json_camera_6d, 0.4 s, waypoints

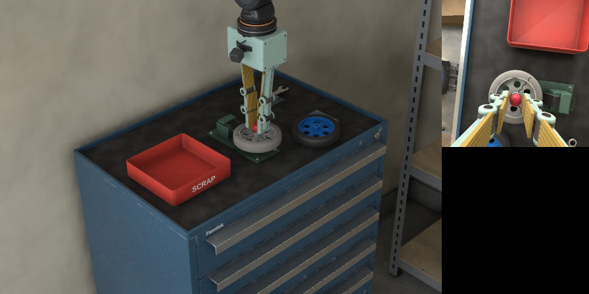R 89 -65 1789, 3 84 54, -66 -39 65, 28. Camera 1001, -3 -84 -54
{"arm": {"position": [0.089, -0.065, 1.789], "rotation": [-0.752, 0.373, -0.543, -0.658, -0.385, 0.646], "gripper": 0.028}}

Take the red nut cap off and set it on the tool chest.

{"arm": {"position": [0.089, -0.067, 1.787], "rotation": [-0.752, 0.373, -0.544, -0.658, -0.386, 0.646], "gripper": 0.000}}
